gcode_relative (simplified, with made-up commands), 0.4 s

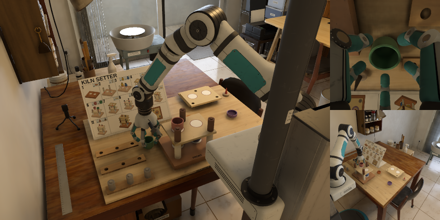R 520 306 65, 0 0 -100, 80 60 0, 70, tips 0 -43 147, 42 -13 146, 25 35 146, -25 35 147, -41 -13 147. Base. Camera -374 554 860, 77 -29 -57, -38 -93 -4

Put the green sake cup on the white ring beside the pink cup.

G91 G1 X-0.8 Y-0.7 Z-9.6 A0.0 B0.0 C0.0 S50.7
M100 (thumb) 0.0 7.8 0.0
M100 (index) -6.7 2.6 0.0
M100 (middle) -4.0 -5.6 0.0
M100 (ring) 4.1 -5.9 0.0
M100 (little) 7.4 2.5 0.1
